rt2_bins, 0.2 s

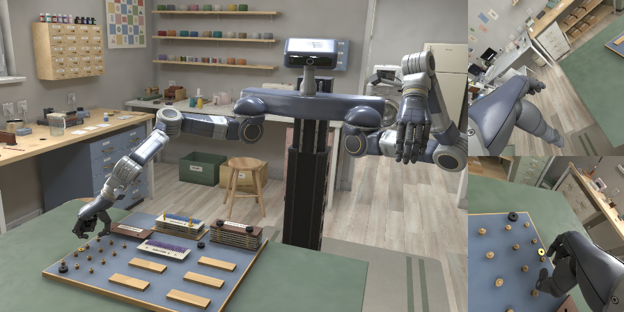R 624 -511 874, 1 2 -100, 60 -80 -1, 14, tips 17 27 106, 17 67 108, 6 43 74, -10 40 66, -22 39 60. L 443 322 1212, 0 0 -100, -100 0 0, 96, tips 15 12 123, 21 -106 124, 4 -106 125, -13 -107 122, -28 -104 102. Base. Camera 1509 271 1482, -90 -34 -29, -36 93 3

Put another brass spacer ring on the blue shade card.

0 138 116 126 126 130 99 218 128 128 128 128 128 128 128 128 128 128 128 128 128 128 128 128 128 128 128 128 128 0 128 128 128 128 128 128 128 128 128 128 128 128 128 128 128 128 128 128
